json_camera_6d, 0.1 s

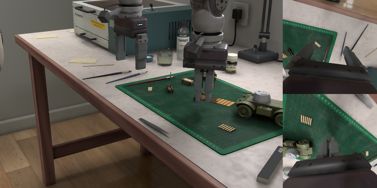R 146 4 880, 1 92 38, -96 -10 25, 12. L -31 -95 1043, 0 93 37, -55 -31 77, 94. Camera 374, 0 -93 -37
{"right": {"position": [0.146, 0.004, 0.880], "rotation": [-0.271, 0.371, -0.888, -0.963, -0.099, 0.252], "gripper": 0.012}, "left": {"position": [-0.031, -0.095, 1.043], "rotation": [-0.833, 0.200, -0.516, -0.553, -0.308, 0.774], "gripper": 0.094}}

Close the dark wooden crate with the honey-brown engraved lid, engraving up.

{"right": {"position": [0.144, -0.013, 0.925], "rotation": [-0.465, 0.358, -0.809, -0.885, -0.166, 0.435], "gripper": 0.009}, "left": {"position": [-0.031, -0.095, 1.043], "rotation": [-0.833, 0.200, -0.516, -0.553, -0.307, 0.774], "gripper": 0.094}}
